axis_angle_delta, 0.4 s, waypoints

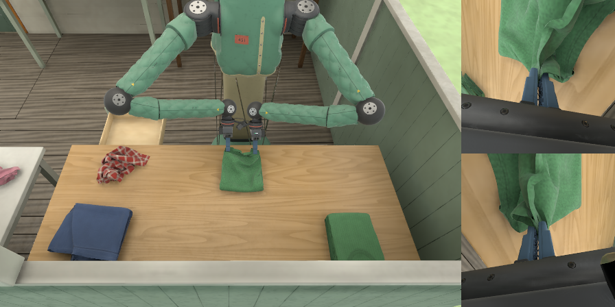R 506 -115 906, 61 0 -79, 79 -1 61, 4. L 527 23 909, 61 0 -79, -79 1 -61, 4. Base. Camera 1387 -121 2116, -57 1 -82, 2 100 1

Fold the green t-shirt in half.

right position: -0.7 0.1 -1.4; rotation: -0.18 -0.98 -0.03 2.2; gripper: 0.1
left position: -0.7 0.1 -1.4; rotation: 0.04 -1.00 0.00 2.2; gripper: 0.1
base: 0.0 0.0 0.0
